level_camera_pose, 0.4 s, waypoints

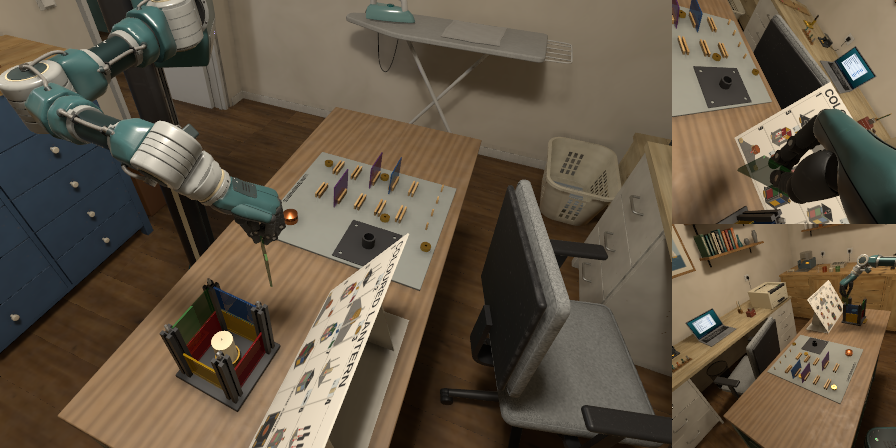R -121 505 484, 3 100 -1, 97 -2 24, 0, tips 15 37 125, 24 50 126, 6 51 125, -9 35 64, -21 40 54. Base. Camera 769, 1 70 71, 100 -2 0
R470626371503600499597498524000t500500500i500500500m500500500r500500500l500500500 B500500500

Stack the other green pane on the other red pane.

R466621351503600498597496476000t502523491i499494498m499491495
